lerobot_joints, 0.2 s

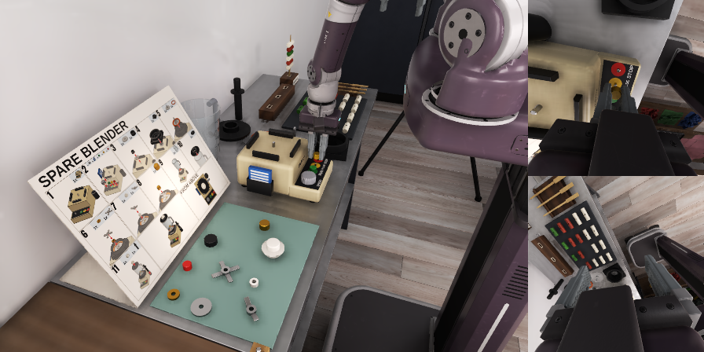R joints 63 10 12 118 0 39 42, 208 -475 370, 0 -1 -100, -97 25 0, 94. L joints -43 40 60 61 -1 20 -46, 334 -70 86, 0 1 -100, -100 0 0, 17. Torso joints 829. Base. Camera 156 784 632, 29 -76 -58, -93 -35 -1
{"right_j1.pos": 62.7, "right_j2.pos": 10.1, "right_j3.pos": 12.4, "right_j4.pos": 118.2, "right_j5.pos": 0.0, "right_j6.pos": 38.8, "right_j7.pos": 41.7, "right_grip.pos": 100, "left_j1.pos": -43.4, "left_j2.pos": 40.1, "left_j3.pos": 59.6, "left_j4.pos": 60.6, "left_j5.pos": -0.7, "left_j6.pos": 20.1, "left_j7.pos": -45.9, "left_grip.pos": 19, "t1.pos": 828.7, "forward.pos": 0.0, "left.pos": 0.0, "turn_left.pos": 0.0}

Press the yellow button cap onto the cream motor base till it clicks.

{"right_j1.pos": 62.7, "right_j2.pos": 10.1, "right_j3.pos": 12.4, "right_j4.pos": 118.2, "right_j5.pos": 0.0, "right_j6.pos": 38.8, "right_j7.pos": 41.7, "right_grip.pos": 100, "left_j1.pos": -43.4, "left_j2.pos": 42.5, "left_j3.pos": 59.4, "left_j4.pos": 59.1, "left_j5.pos": -0.7, "left_j6.pos": 19.2, "left_j7.pos": -45.9, "left_grip.pos": 0, "t1.pos": 828.8, "forward.pos": 0.0, "left.pos": 0.1, "turn_left.pos": 0.0}
